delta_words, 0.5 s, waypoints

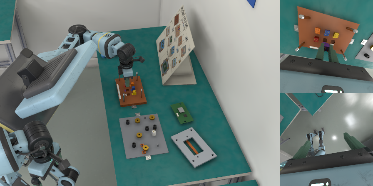R -287 990 620, 0 100 0, -29 0 -96, 110. L -63 1261 1366, 0 100 0, 19 0 -98, 15. Base. Camera 1337, 0 70 72, 100 0 0

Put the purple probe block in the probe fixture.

R right 0 L down 32 away 6 tipaway 0 close 15 B500500500
